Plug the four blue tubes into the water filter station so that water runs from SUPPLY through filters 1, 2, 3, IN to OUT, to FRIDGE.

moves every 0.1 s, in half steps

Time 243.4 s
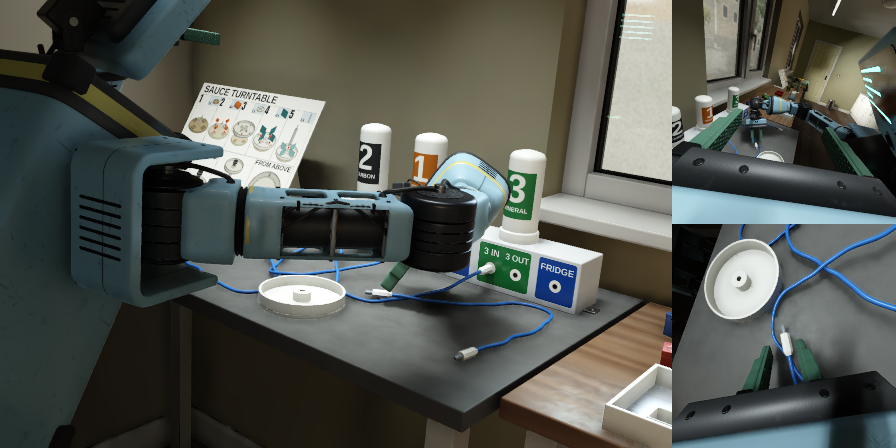C515 R531608558446584499518513597033e538562485 L444512589587507451451497413110e370580624

R481526500
R490520499499500502500
hold
hold
hold
R500506500500500500467
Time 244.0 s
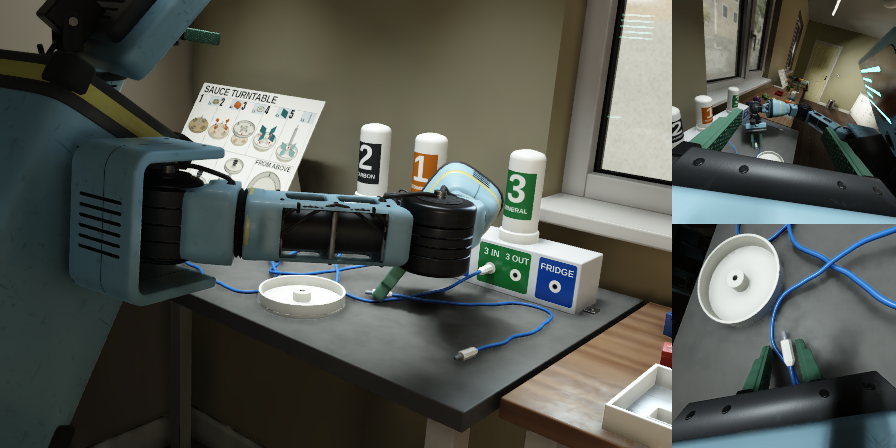C515 R529612558445584498518514597033e538564485 L444512589587507451451498413110e370580624

hold
R498504499
hold
hold
hold
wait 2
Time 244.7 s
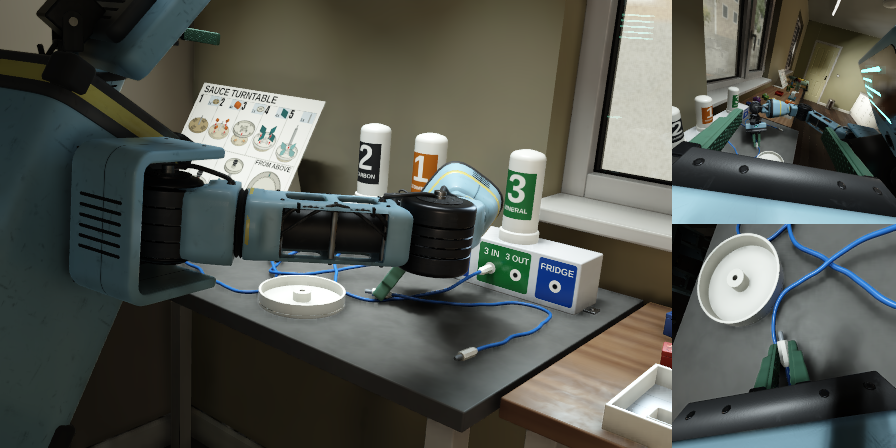C515 R529612557445584498518514597013e538564485 L444512589587507451451498413110e370580624

R499478502
R501452503500502500500e501474498
R507436511503514499500
R513436519505526497500
R517444525507532498500
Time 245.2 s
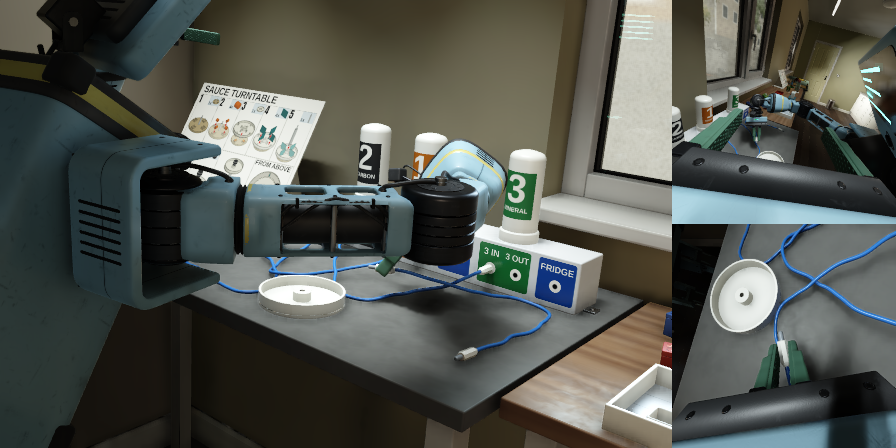C515 R530600560446584505528512595013e539558483 L444512589587507451451498413110e370580624

R518452527507536498500
R520458528507536498500
R521460526508536496500
R523464525506536496500
R526468523505536497500
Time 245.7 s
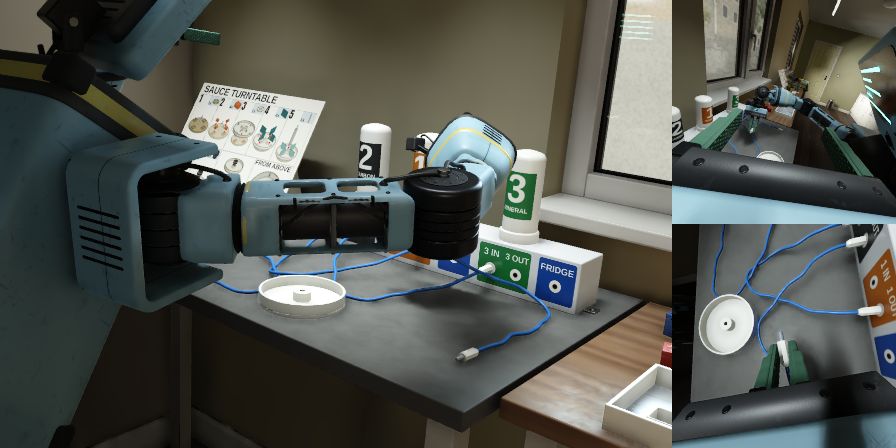C515 R536588567455585527559505581013e539555479 L444512589587507451451498413110e371580624

R528474522505536497500
R531480521503536497500
R536486518503536497500
R539490515503538497500
R542494514501538498500e499488491 Le502500501
